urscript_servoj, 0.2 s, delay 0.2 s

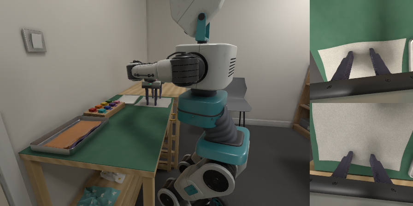R joints 89 52 -94 87 -91 85 -76, 513 -319 13, 1 -1 -100, 93 36 0, 51. L joints 84 -15 -89 59 84 -89 5, 445 -142 13, 0 -1 -100, 93 36 0, 48. Torso joints 263. Base. Camera -149 726 357, 52 -80 -31, -84 -54 -1
servoj([1.5457, 0.9040, -1.6471, 1.5166, -1.5901, 1.4757, -1.3192]) # right
rq_move(153) # right
servoj([1.4717, -0.2610, -1.5575, 1.0291, 1.4677, -1.5495, 0.0838]) # left
rq_move(159) # left
set_torso([0.263])
set_base([0.000, 0.000, 0.0000])

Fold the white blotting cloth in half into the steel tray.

servoj([1.5409, 0.9067, -1.6458, 1.5137, -1.5856, 1.4692, -1.3253]) # right
rq_move(165) # right
servoj([1.4677, -0.2607, -1.5603, 1.0292, 1.4653, -1.5460, 0.0840]) # left
rq_move(170) # left
set_torso([0.262])
set_base([0.000, 0.000, 0.0004])
